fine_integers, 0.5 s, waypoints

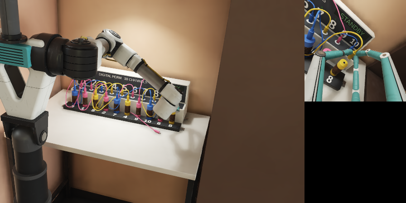R 639 -430 156, 96 -1 -29, 4 -99 17, 5, tips 0 -14 197, 4 5 196, -4 5 197. Base. Camera -886 -646 864, 88 19 -43, 25 -97 8
63890,-42978,15603,24271,2027,18086,528,0,-1415,19733,433,505,19597,-389,499,19725,0,0,0

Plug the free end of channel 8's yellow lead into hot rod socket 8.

63715,-43030,13247,23943,2058,18395,1116,0,319,19125,-1294,-619,18685,1518,-907,18710,8,1,-1
